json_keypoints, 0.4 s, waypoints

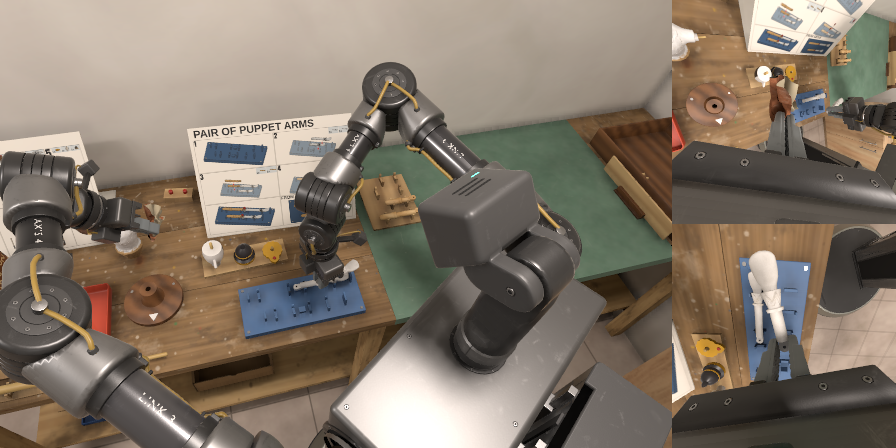R 402 -102 136, -1 0 -100, -96 28 1, 14. L 651 123 311, -12 -57 -81, -76 -48 45, 2. Base. Camera 49 292 1047, 38 -47 -80, -73 -68 5
{"right": {"points": [402.7, -102.7, 255.9, 418.4, -107.0, 135.8, 385.7, -97.6, 136.0]}, "left": {"points": [664.4, 191.9, 408.3, 642.4, 117.8, 315.8, 658.7, 128.2, 306.2]}, "base": [0.0, 0.0, 0.000]}

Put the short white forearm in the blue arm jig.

{"right": {"points": [416.5, -62.0, 213.9, 424.8, -67.2, 93.9, 407.9, -56.5, 93.9]}, "left": {"points": [664.4, 192.9, 408.4, 642.9, 119.0, 315.8, 658.1, 128.5, 306.8]}, "base": [0.0, -0.1, 0.001]}
